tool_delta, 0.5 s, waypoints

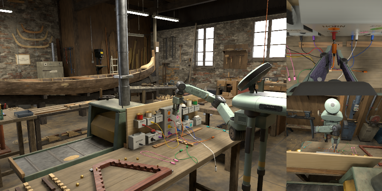R 272 455 1855, -15 97 17, 73 0 68, 13. Base. Camera 698, 0 16 99, 100 2 0

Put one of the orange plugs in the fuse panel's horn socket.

R511500503500501499495 B500500500
